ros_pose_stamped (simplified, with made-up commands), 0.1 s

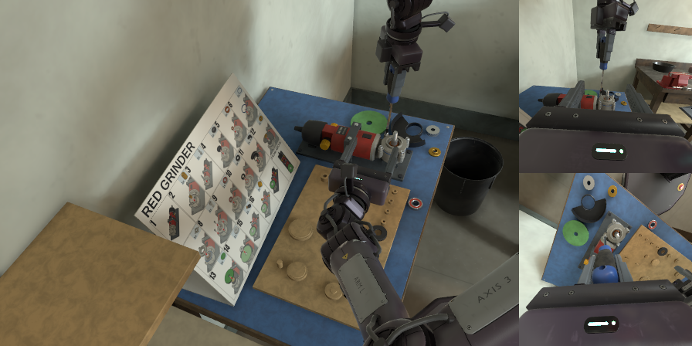R 422 -225 224, 5 3 -100, -59 81 0, 33. L 412 -54 192, 0 -100 1, -100 0 0, 75. Base. Camera 269 607 898, 36 -55 -75, -90 -43 -12
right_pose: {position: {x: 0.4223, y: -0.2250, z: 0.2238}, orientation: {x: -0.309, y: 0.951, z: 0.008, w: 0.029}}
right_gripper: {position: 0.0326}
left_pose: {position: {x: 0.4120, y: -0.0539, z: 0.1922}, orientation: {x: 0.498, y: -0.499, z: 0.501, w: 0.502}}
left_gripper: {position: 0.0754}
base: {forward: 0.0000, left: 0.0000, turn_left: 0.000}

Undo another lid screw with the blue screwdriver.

right_pose: {position: {x: 0.4220, y: -0.2256, z: 0.2196}, orientation: {x: -0.363, y: 0.931, z: 0.009, w: 0.028}}
right_gripper: {position: 0.0004}
left_pose: {position: {x: 0.4121, y: -0.0539, z: 0.1919}, orientation: {x: 0.498, y: -0.499, z: 0.501, w: 0.502}}
base: {forward: 0.0000, left: -0.0001, turn_left: 0.000}
